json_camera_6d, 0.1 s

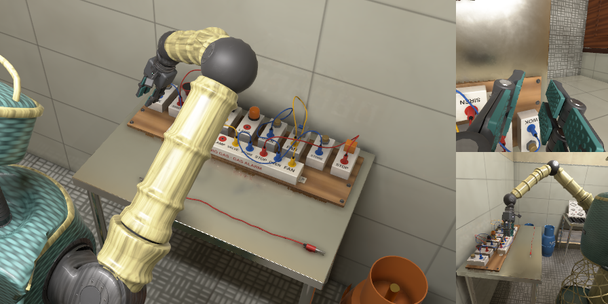R -250 -179 1714, -42 52 75, -67 -73 14, 30. Base. Camera 2198, 4 -69 -72
{"arm": {"position": [-0.250, -0.179, 1.714], "rotation": [-0.620, 0.437, -0.651, -0.665, -0.733, 0.141], "gripper": 0.030}, "base": [0.000, 0.000, 0.000]}

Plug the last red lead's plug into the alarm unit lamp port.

{"arm": {"position": [-0.248, -0.139, 1.691], "rotation": [-0.686, 0.144, -0.713, -0.427, -0.874, 0.234], "gripper": 0.030}, "base": [0.000, 0.000, -0.001]}
